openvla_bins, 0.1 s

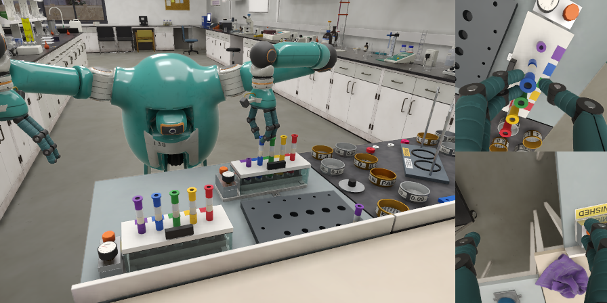R -457 12 668, 0 91 41, 99 -6 14, 126, tips 0 -75 146, 12 74 147, -12 74 147. L 102 -48 930, 3 92 40, -62 -30 72, 18, tips 0 18 146, 12 -17 147, -12 -17 147. Camera 527, 1 -91 -41

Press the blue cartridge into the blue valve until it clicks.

128 128 128 128 128 128 255 128 128 128 128 128 128 128 128 128 128 127 128 125 128 129 39 128 129 128 128 128 128 128 128 128
